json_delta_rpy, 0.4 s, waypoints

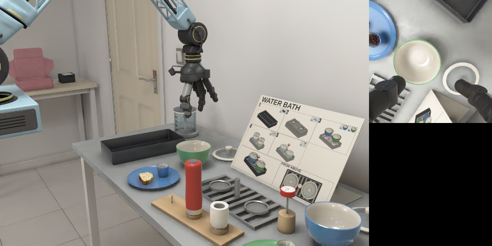R 748 -11 222, 1 0 -100, 89 46 1, 74, tips 0 -50 176, 30 125 157, 0 48 178, -30 124 157. Camera -15 -1131 571, 52 81 -29, 84 -54 -2

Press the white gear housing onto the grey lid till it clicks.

{"arm": {"position": {"x": -69.2, "y": -137.1, "z": 8.7}, "rotation": {"roll": 0.0, "pitch": 0.4, "yaw": -17.5}, "grip": 0.48, "thumb": {"thumb_x": 0.0, "thumb_y": 0.4, "thumb_z": 0.0}, "index": {"index_x": 0.0, "index_y": -0.6, "index_z": 0.3}, "middle": {"middle_x": 0.0, "middle_y": 0.3, "middle_z": 0.1}, "ring": {"ring_x": 0.0, "ring_y": -0.5, "ring_z": 0.3}}}
